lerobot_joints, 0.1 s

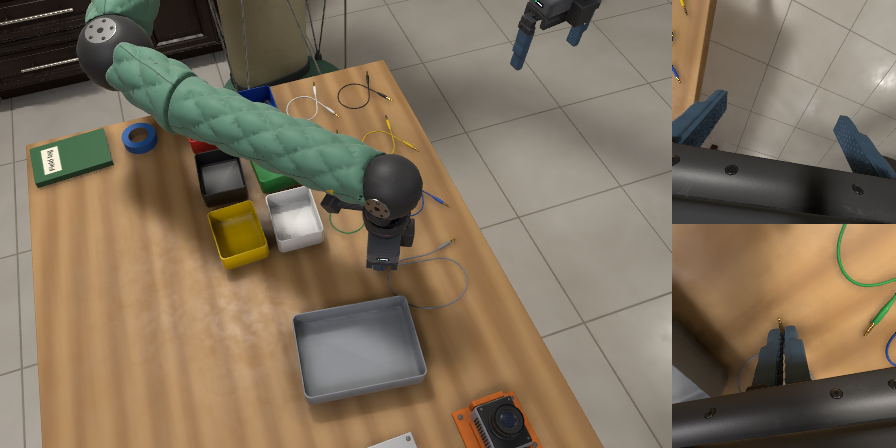R joints 78 33 -78 67 78 -91 -22, 983 -260 814, 0 0 -100, -83 56 0, 5. L joints 93 34 -83 90 92 -98 56, 859 124 1007, 0 0 -100, 0 100 0, 110. Torso joints 574. Camera 1346 -541 1634, -47 26 -84, 48 88 0
{"right_j1.pos": 78.0, "right_j2.pos": 32.8, "right_j3.pos": -78.1, "right_j4.pos": 67.5, "right_j5.pos": 78.4, "right_j6.pos": -90.7, "right_j7.pos": -22.4, "right_grip.pos": 4, "left_j1.pos": 92.9, "left_j2.pos": 33.9, "left_j3.pos": -83.2, "left_j4.pos": 89.7, "left_j5.pos": 91.8, "left_j6.pos": -98.2, "left_j7.pos": 56.0, "left_grip.pos": 100, "t1.pos": 573.6}

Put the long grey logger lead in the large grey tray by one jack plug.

{"right_j1.pos": 78.4, "right_j2.pos": 32.8, "right_j3.pos": -77.8, "right_j4.pos": 67.6, "right_j5.pos": 78.5, "right_j6.pos": -91.3, "right_j7.pos": -22.3, "right_grip.pos": 0, "left_j1.pos": 92.9, "left_j2.pos": 33.9, "left_j3.pos": -83.2, "left_j4.pos": 89.7, "left_j5.pos": 91.8, "left_j6.pos": -98.2, "left_j7.pos": 56.0, "left_grip.pos": 100, "t1.pos": 573.6}
